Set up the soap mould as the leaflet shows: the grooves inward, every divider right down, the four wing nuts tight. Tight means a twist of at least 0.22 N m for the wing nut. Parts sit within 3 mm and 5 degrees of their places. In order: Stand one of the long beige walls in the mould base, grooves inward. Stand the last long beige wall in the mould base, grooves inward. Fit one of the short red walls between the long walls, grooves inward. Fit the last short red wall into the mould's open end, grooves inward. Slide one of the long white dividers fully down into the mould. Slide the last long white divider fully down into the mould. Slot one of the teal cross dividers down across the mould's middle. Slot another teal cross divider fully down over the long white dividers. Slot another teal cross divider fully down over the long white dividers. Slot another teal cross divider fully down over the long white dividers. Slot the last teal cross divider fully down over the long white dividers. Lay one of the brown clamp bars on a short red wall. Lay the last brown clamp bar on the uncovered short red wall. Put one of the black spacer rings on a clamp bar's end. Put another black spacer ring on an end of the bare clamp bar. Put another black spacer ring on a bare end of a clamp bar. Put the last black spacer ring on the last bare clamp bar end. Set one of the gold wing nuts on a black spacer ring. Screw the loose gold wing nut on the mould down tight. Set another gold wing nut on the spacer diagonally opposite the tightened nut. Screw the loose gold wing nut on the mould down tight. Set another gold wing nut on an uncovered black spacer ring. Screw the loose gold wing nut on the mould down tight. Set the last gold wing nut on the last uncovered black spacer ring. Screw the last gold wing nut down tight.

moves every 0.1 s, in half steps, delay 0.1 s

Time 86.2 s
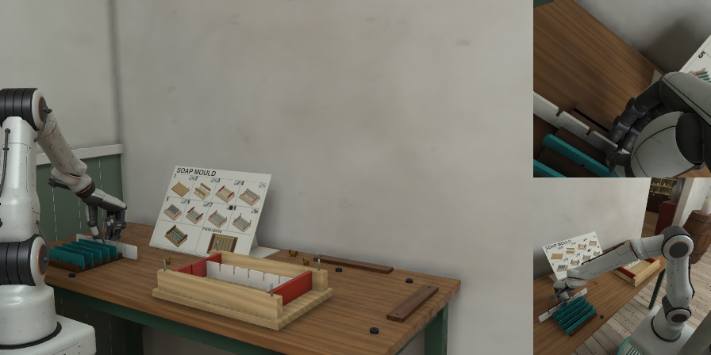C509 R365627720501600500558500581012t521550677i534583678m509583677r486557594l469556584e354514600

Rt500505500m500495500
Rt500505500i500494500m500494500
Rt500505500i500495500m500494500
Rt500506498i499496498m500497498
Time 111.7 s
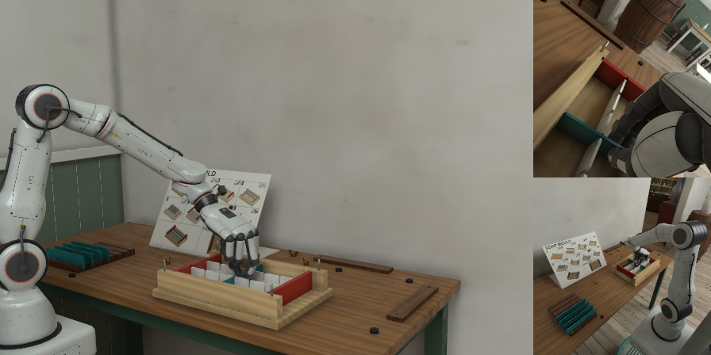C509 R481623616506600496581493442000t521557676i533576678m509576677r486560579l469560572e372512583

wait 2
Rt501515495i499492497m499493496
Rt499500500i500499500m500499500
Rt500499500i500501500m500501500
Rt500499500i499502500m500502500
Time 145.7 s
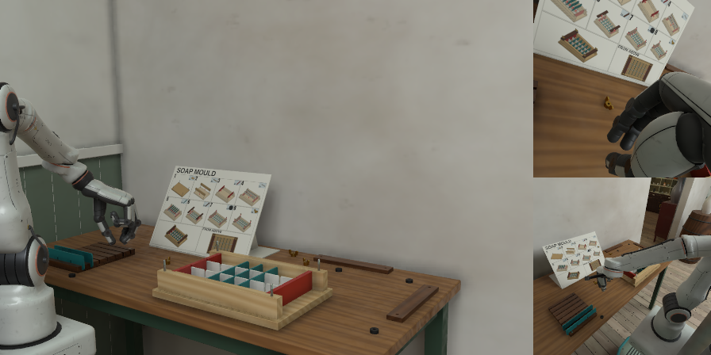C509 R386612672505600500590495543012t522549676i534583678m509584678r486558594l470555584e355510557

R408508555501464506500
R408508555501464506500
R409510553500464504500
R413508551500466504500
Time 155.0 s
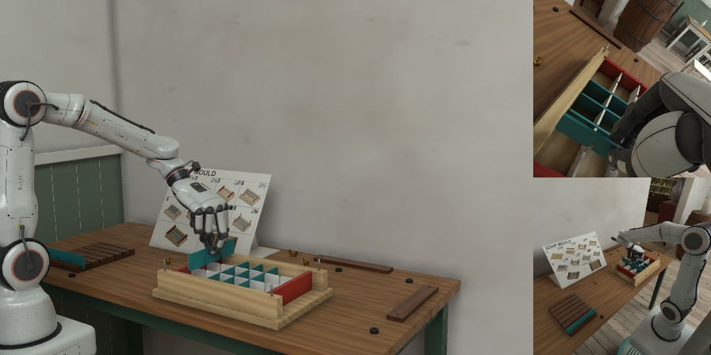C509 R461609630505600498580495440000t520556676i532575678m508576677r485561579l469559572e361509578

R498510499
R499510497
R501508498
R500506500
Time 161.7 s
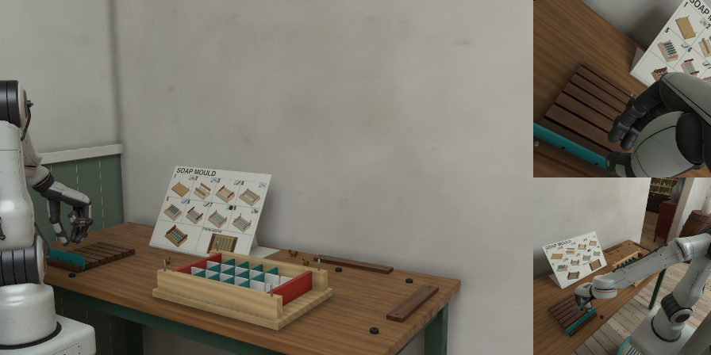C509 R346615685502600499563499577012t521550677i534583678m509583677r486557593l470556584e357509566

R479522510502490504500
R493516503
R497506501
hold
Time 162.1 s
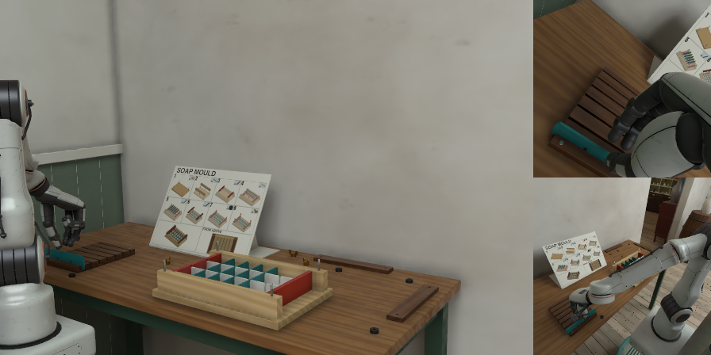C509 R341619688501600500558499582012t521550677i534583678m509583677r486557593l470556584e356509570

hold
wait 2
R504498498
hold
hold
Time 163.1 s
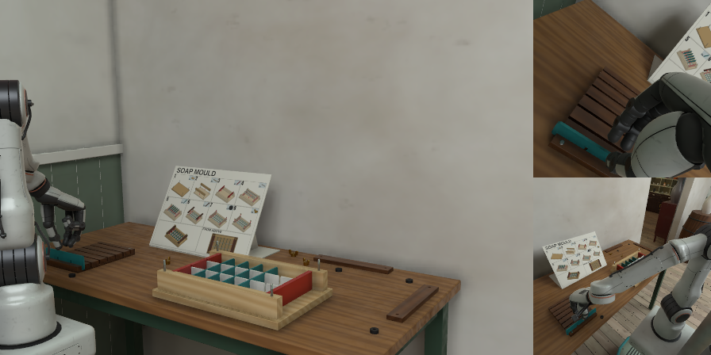C509 R342620688501600500558499582012t521550677i534583678m509583677r486557593l470556584e355509571

R503526499
R501524498
R502520497500500500500
R501512498
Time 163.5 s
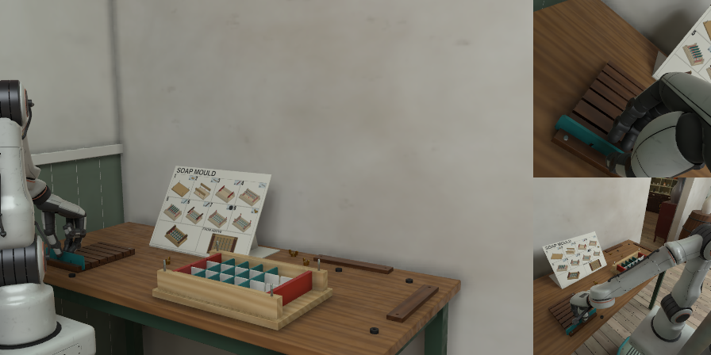C509 R342625688501600500558499582012t521550677i534583678m509583677r486557593l470556584e355509573

hold
R501498498
Rt500504500i500497500m500498501
Rt500506500i500495500m500496501
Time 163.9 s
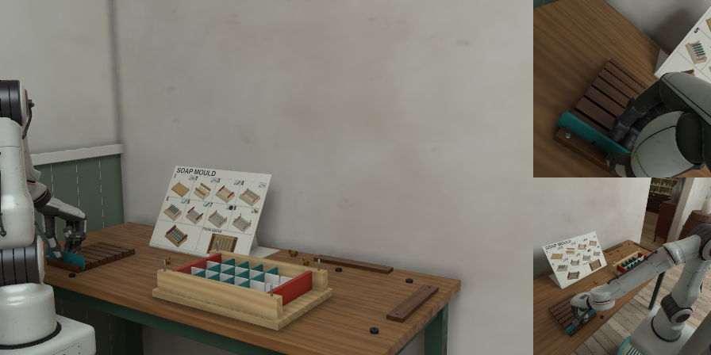C509 R342627688501600500558499582012t521550677i534583678m509583678r486557593l470556584e354509574

Rt500506500i500495500m500495500
Rt500506500i500495500m500494500
R501496498t500501500i500499500m500494500
R501482498t500503499i500498499m500499499
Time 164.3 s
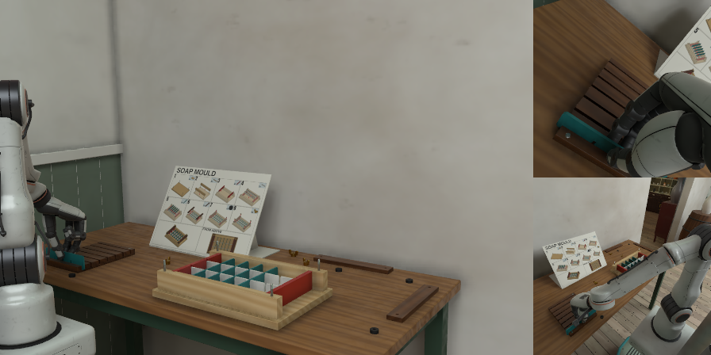C509 R342627688501600500558499582001t521555678i534578679m509578679r486557593l470556584e354509574

R501464498t502515494i498493497m499495496r500500498l501500499
R501450498t503528489i497488495m499490493r500500496l501500496
R501446498t504534485i496484494m499485492r500500496
R502454501i497484493r500500496l501501496
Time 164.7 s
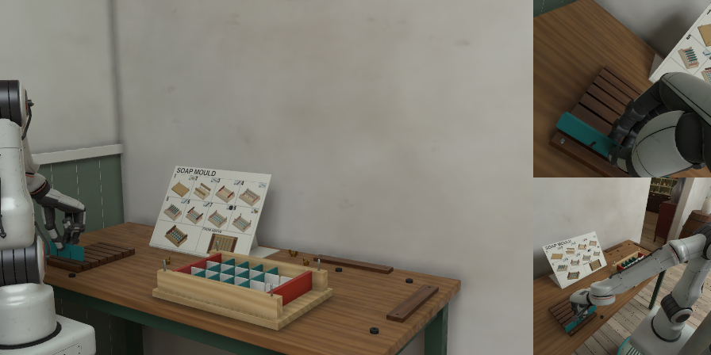C509 R342619687501600500558499581000t521558676i533577678m509578677r486557591l470556582e356509570

R502466501r500500496l501501496
R500480500i497484493r500501496
R501492498r500501496l500501497
Rr500501496l500501497
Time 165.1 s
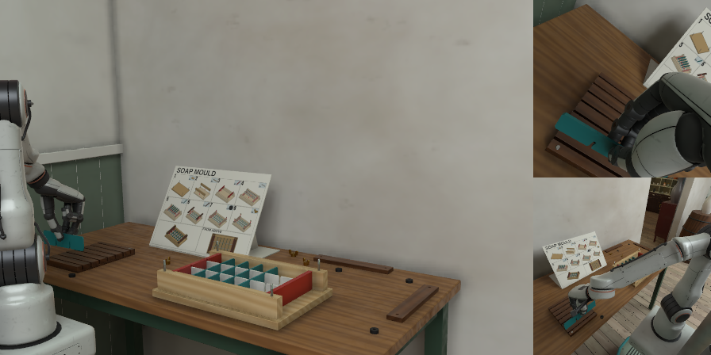C509 R341613688501600500558499582000t521558676i534577678m509578677r486557586l470557577e357509567

hold
R502500494r500501497l500501497
R505500474
R507498452r499502498l500501498
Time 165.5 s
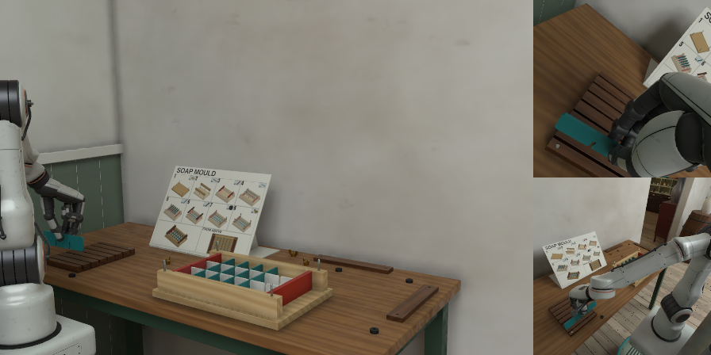C509 R342613687501600500558500582000t521558676i534577678m509578677r486558582l469558574e357509567

R508496432
R509498423
R507500433m498485492r500502499
R505500451
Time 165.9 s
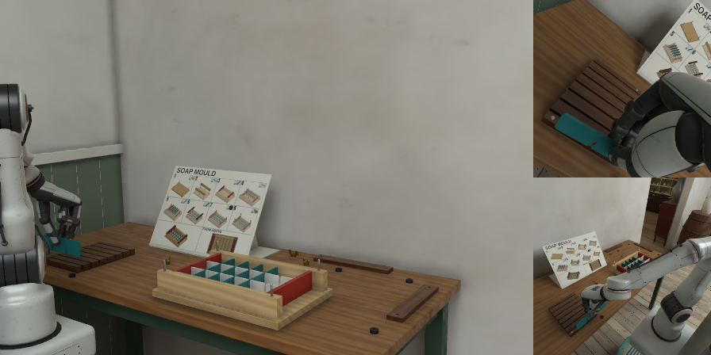C509 R344613672501600501558499582000t521558676i534577678m509578677r486560580l469559572e362511554

R504500476
hold
hold
R500498500
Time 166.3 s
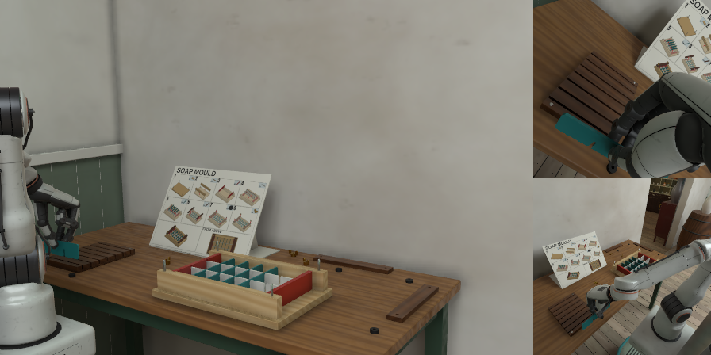C509 R344613668501600500558499582000t521558676i534577678m508578677r486561580l469559572e365513548

hold
B499495500
B499487500
B498477501
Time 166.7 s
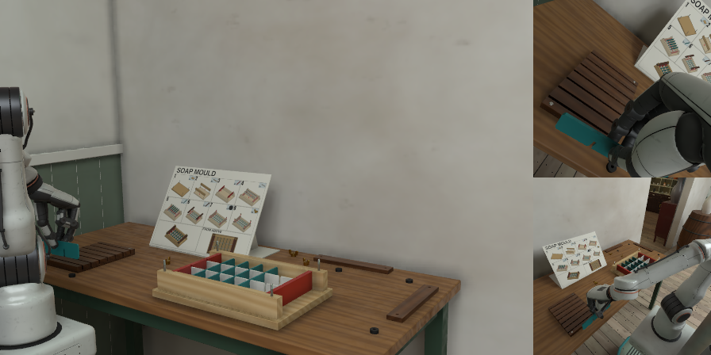C509 R345613667501600500558500582000t521558676i534577678m508578677r486561580l469559572e365513547

B497467501
B495459501
B495452502
B494445502
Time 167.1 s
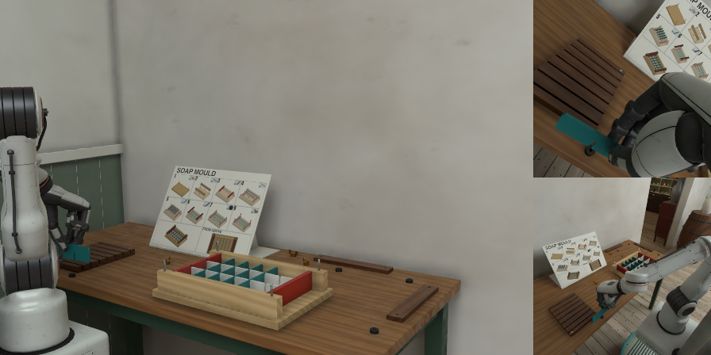C509 R356613657501600500558500582000t521558676i534577678m508578677r486561580l469559572e375513538

B494441502
B493436502
B493434502
B493432502
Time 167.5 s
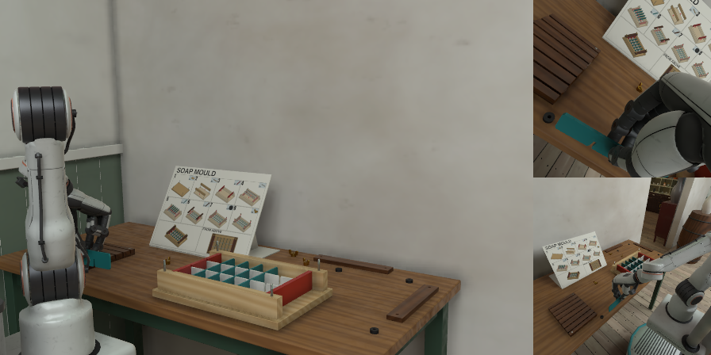C509 R376613639501600500557500582000t521558676i534577678m508578677r486561580l469559572e395513522

B493432502
B493433502
B493437502
B494442502
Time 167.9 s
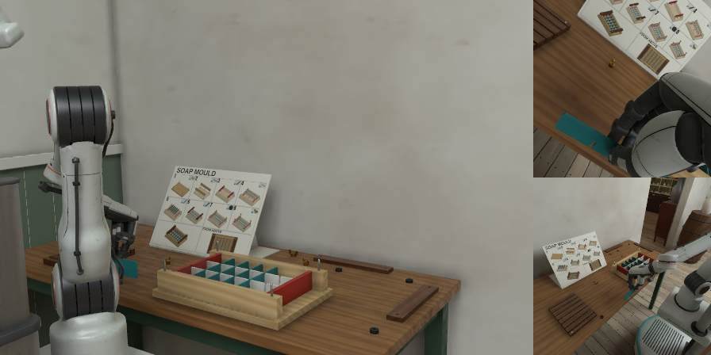C509 R398613620501600500557500582000t521558676i534577678m508578677r486561580l469559572e418513503

B494447501
B495454501
B496461501
B497469501
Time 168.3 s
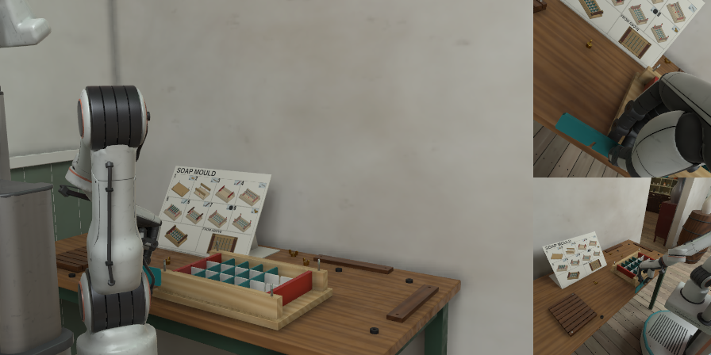C509 R414613605500600500556500583000t521558676i534577678m508578677r486561580l469559572e436513487

B498479501
B499489501
hold
hold
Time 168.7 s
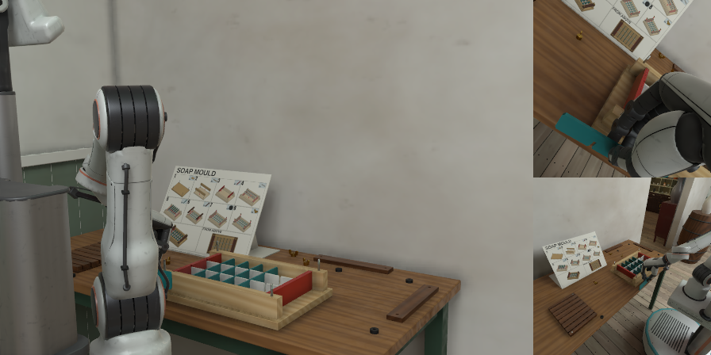C509 R420613600500600500556500583000t521558676i534577678m508578677r486561580l469559572e444513481

hold
hold
R501476498
R504452500
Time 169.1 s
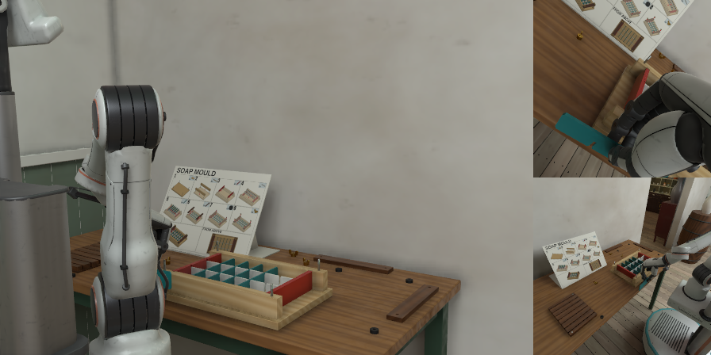C509 R420613601501600500556500583000t521558676i534577678m508578677r486561580l469559572e444513481

R514432504500494500500
R528428511500486500500
R546446518500476500500
R561472523500468500500
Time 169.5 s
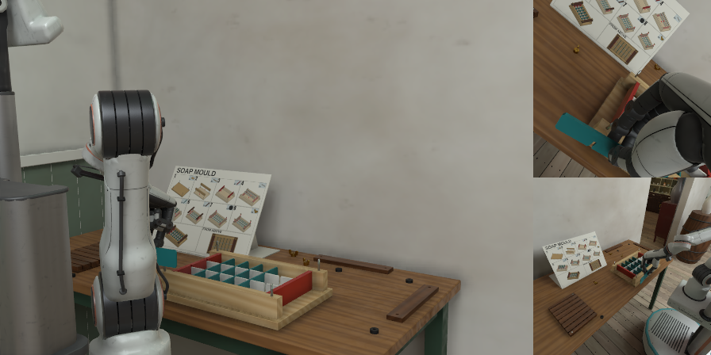C509 R424599602500600500549500587000t521558676i534577678m508578677r486561580l469559572e444515475

R566492526503466499500
R565500525504468500500
R561504523503472499500
R560506522504474498500
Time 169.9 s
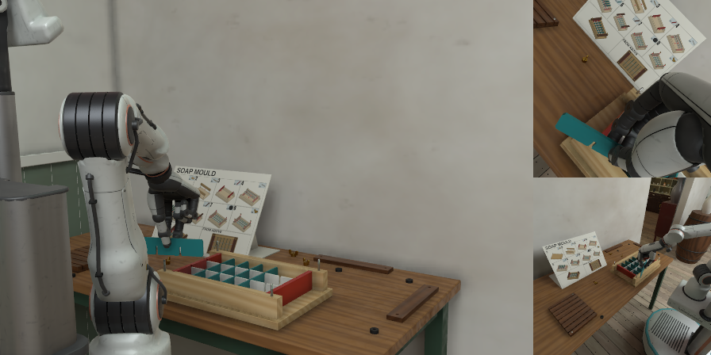C509 R437597608500600500526500597000t521558676i534577678m508578677r486561580l469559572e434515472

R556506520503474499500
R556506517503474499500
R556506517503474499500
R557506515503474499500
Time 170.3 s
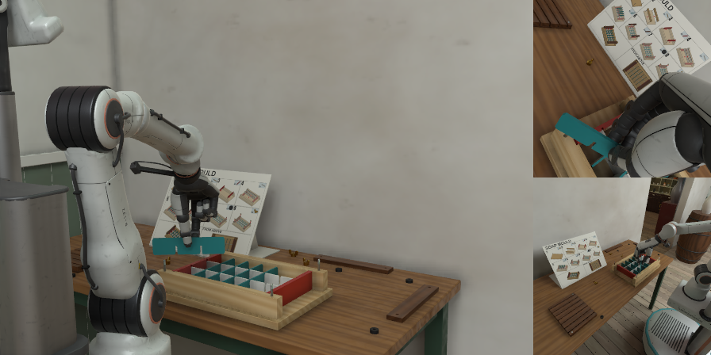C509 R449598613500600501505499600000t521558676i534577678m508578677r486561580l469559572e427513480

R559506512503472499500t504531486i496483493
R563506510502470501500
R566506505502466501500
R568506498502464501500
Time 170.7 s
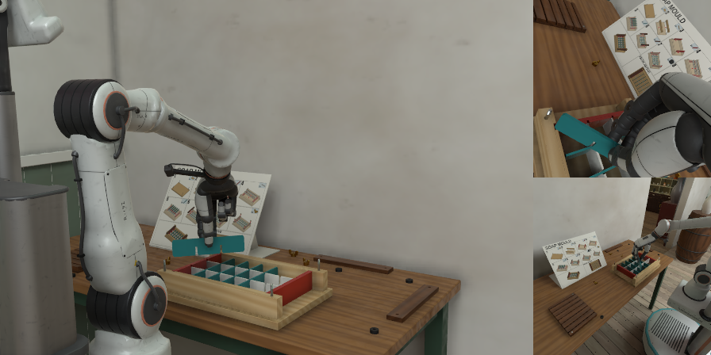C509 R464599616498600503479497598000t521558676i534576678m508578677r486561580l469559572e428510496

R568508491502466501500
R566508486500466500500
R566508479500464500500
R565508473500464500500
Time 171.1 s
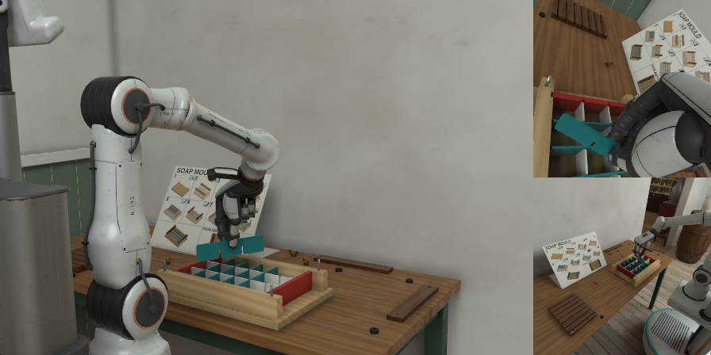C509 R476601614497600504457495590000t521558676i534576678m508578677r486561580l469559572e434509506

R566510469499464502500
R563510465497466501500
R564510463497466501500
R561508465497466501500
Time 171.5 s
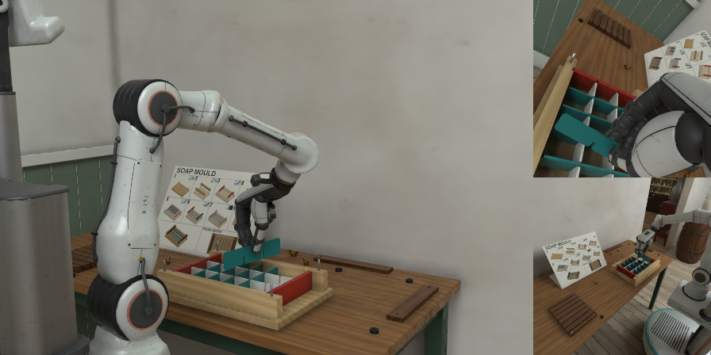C509 R492602607495600505432493573000t521558676i534576678m508578677r486561580l469559572e448511518

R554508468497470501500
R539510477496478500500
R521520485496486500500
R509524494496492500500
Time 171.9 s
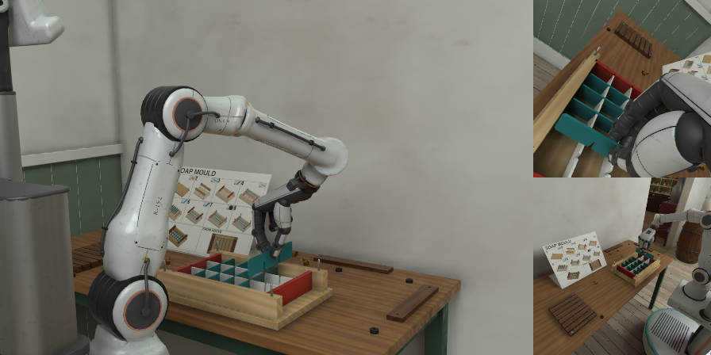C509 R501604602494600504421493561000t521558676i534576678m508577677r486561580l469559572e456514522

R502516497
hold
hold
hold
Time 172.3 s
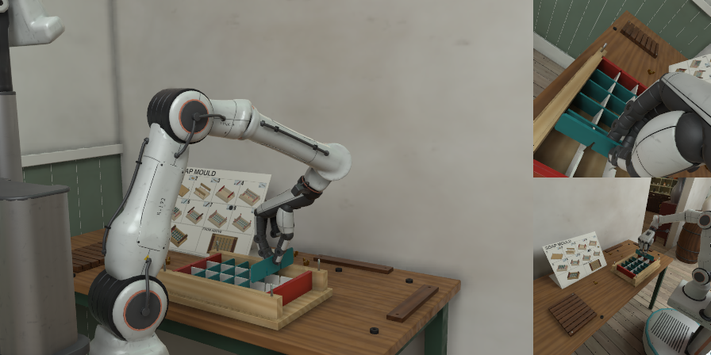C509 R502608602494600502420494560000t521558676i534576678m508578677r486561580l469559572e458515524

hold
hold
R497498498
hold
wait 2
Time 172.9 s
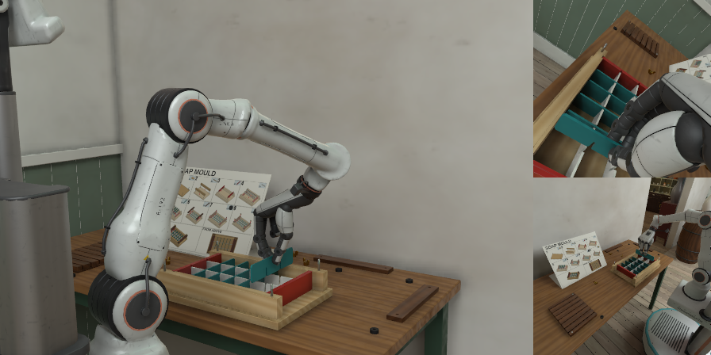C509 R501607602494600502420494560000t521558676i534576678m508578677r486561580l469559572e458515524

R499502497
R498506496502502501500
R498508496
R498506496
R498506499
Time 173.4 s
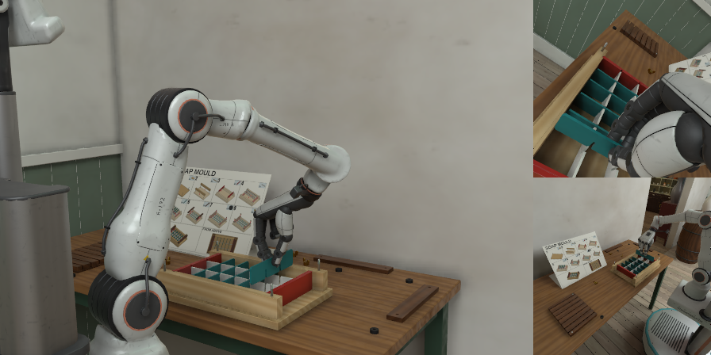C509 R501609601494600502420493560000t521558676i534576678m508578677r486561580l469559572e458515524

R498508499
R499508497t504531487i495482493
R499508497
R499508497
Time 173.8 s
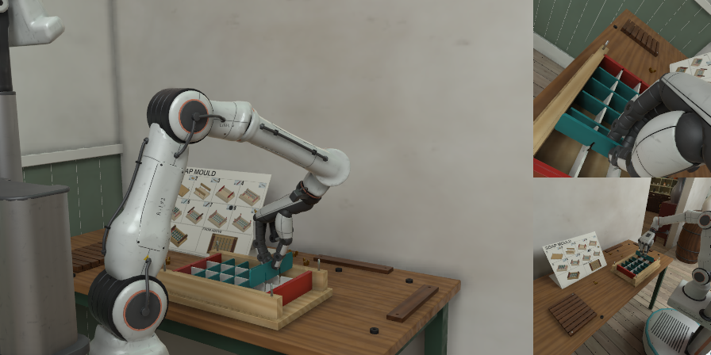C509 R501611601494600502421493560000t521558676i534576678m508577677r486561580l469559572e458515524

R498508499
R498504499
hold
hold
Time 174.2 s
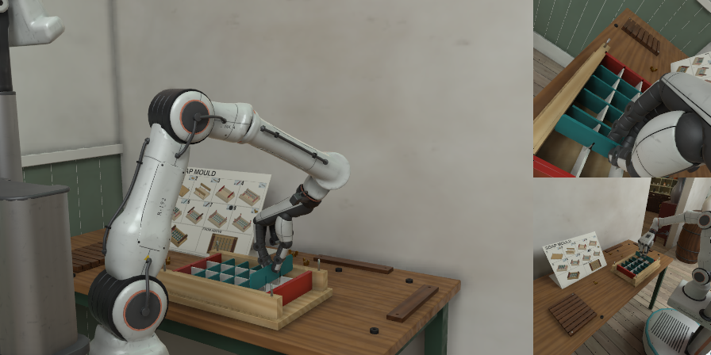C509 R501613601493600502421493560000t521558676i534576678m508577677r486561580l469559572e459515524

R501508498
R501518498500502500500
R499522497
R498520499
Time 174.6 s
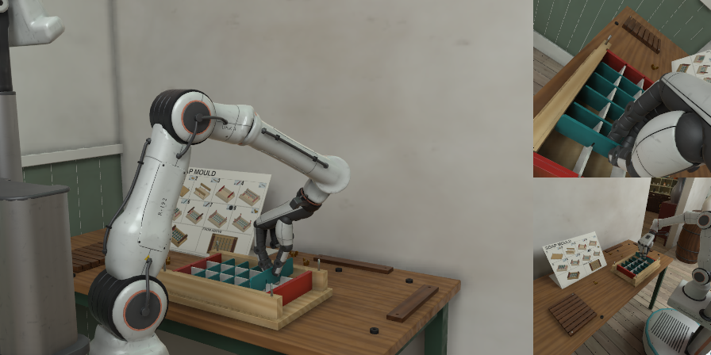C509 R501615601493600502421493561000t521558676i534576678m508577677r486561580l469559572e459515525

R500520500500500500500
R501520498499500502500
R499518497
R498516499
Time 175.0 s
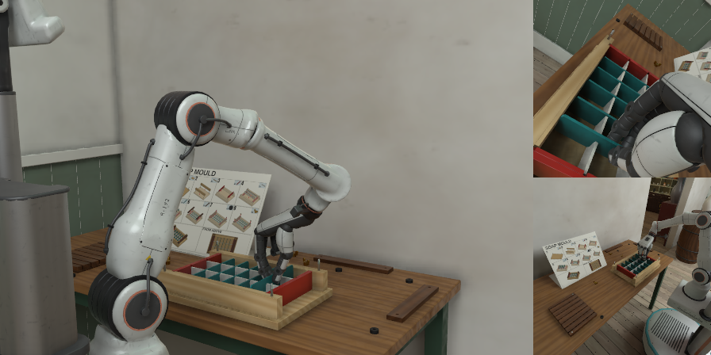C509 R501621601492600502421493561000t521558676i534576678m508577677r486561580l469559572e461516527

R498514499
R501510498
R501504498
hold
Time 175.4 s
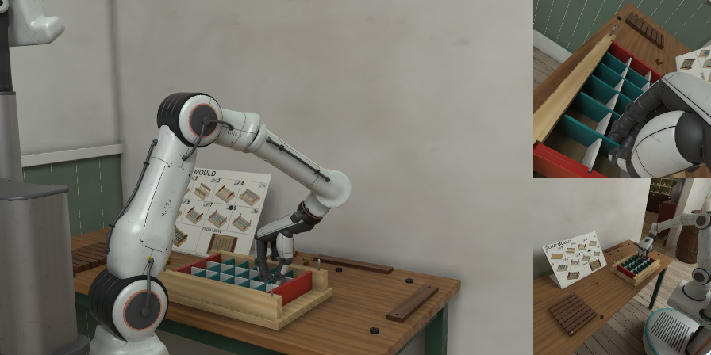C509 R501623601492600502421493561000t521558676i534576678m508577677r486561580l469559572e462517527

hold
Rt502516494i498491496m500492496
Rt500501500i500499500m500499500
Rt500499500i500501500m500501500
Rt500499500i500502500m500502500
Rt500499500i500502500m500502500
Rt500498500i500503500m500503500
Rt500494500i500506500m500505500r500497504l501498504
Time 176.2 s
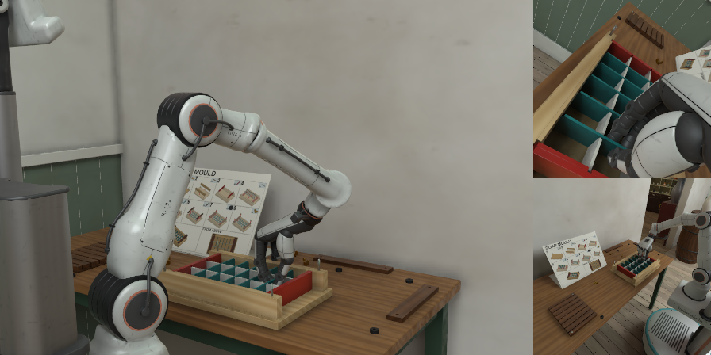C509 R501623601493600502421493561003t521555677i534578678m509580678r486561580l469559572e462517527

R498498499t501494500i500505500r500496505l500498505
Rt501496500i500503500m500502500r500497509l501497505
Rr500499507l501499506
R499488497r500500506
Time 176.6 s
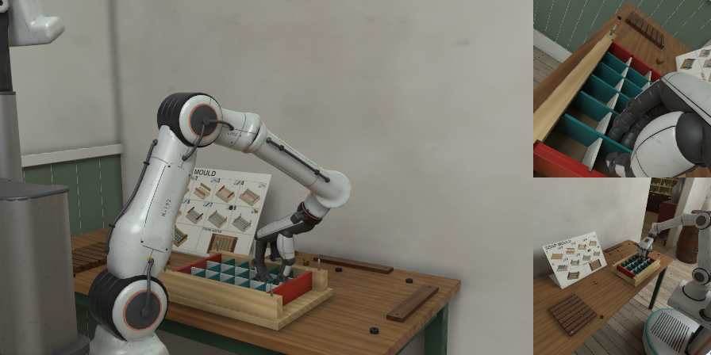C509 R501623601493600502421493561014t521549677i534584678m509584678r486557586l469557577e462517527

R499472497r500500503l500500504
R500454500r500500503
R500444500l500500503
R499444497r500500502
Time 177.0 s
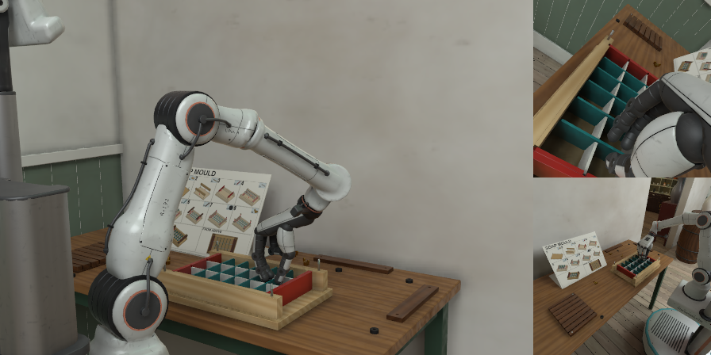C509 R501618601493600502421493561013t521549677i534584678m509584678r486557592l469556582e460516526

R499456497
R499474497
R500488500
hold
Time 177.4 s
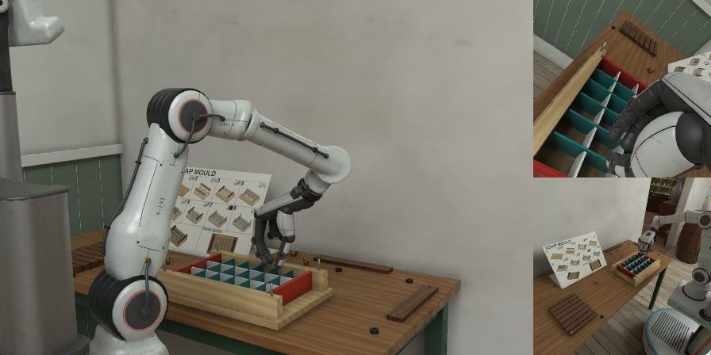C509 R501608601493600502421493561013t521549677i534584678m509584678r486557594l469556584e458515524

hold
hold
Rt500498501i500503501m500499500
Rt499485503i499519504m499489490
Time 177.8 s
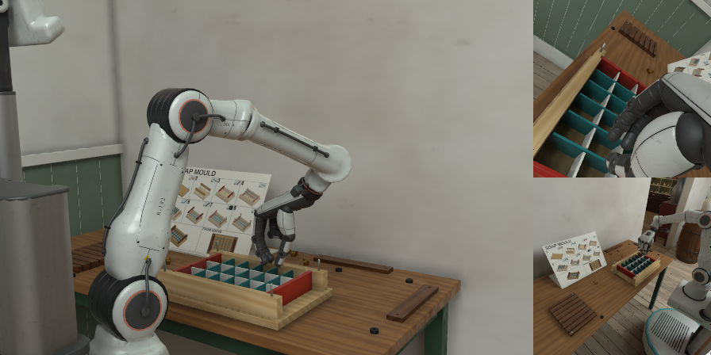C509 R501608601493600502421493561014t521549677i534584678m509584678r486557594l469556584e458515524

Rt499463504i495541504m499475466
Rt500449500i491552499m500477442
Rt501452495i493543494m501492445
Rt501470494i492524494m501501468
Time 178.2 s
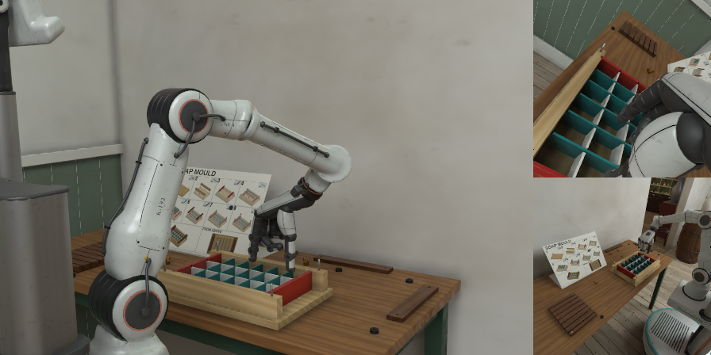C509 R501608601493600502421493561069t521505680i527633681m508557628r486557594l469556584e458515524

hold
Rm501501495
hold
hold
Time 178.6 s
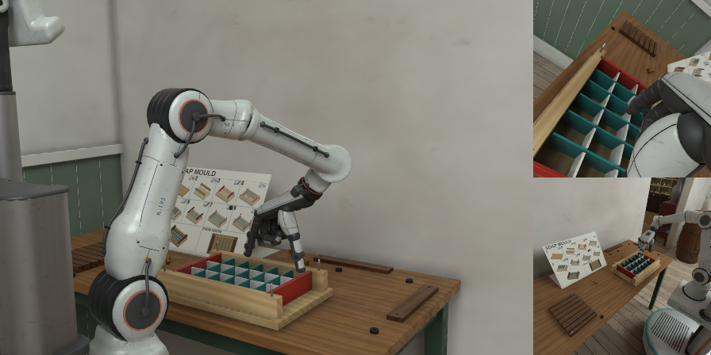C509 R501608601493600502421493561099t521484675i521648676m509561607r486557594l469556584e458515524

hold
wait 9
R509500501500508500500t500508502i500492502
R521502504500518500500t500513502i500486502
R532504506500526500500t500516501i500484501
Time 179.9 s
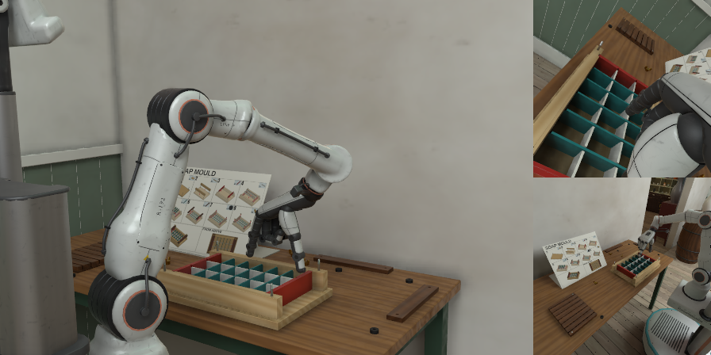C509 R504609602493600502425493566088t522491677i521640678m509562606r486557594l469556584e459515524

R537504509500532500500t500512500i500488500
R541506510501536498500t500509500i500489500
R543506511499538497500t500511500i500488500
R543504511499538497500t500512500i500488500
